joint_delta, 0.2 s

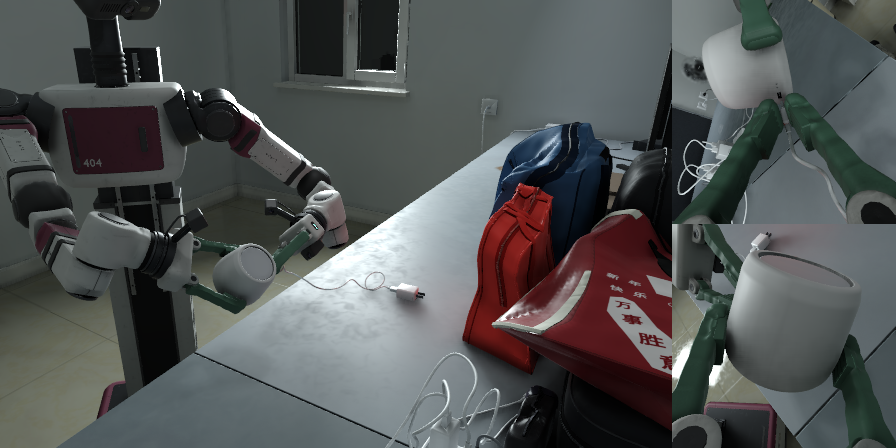R joints 67 -13 26 -116 78 -49, 480 215 905, -22 84 -50, 85 -9 -52, 86. L joints -13 50 103 -56 36 -121, 426 278 892, 73 -65 -21, -60 -47 -64, 5. Torso joints 663. Camera 1240 195 1291, -90 22 -36, 24 97 1

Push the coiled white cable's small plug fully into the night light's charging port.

R498500504499501501491 L509494497492506506496
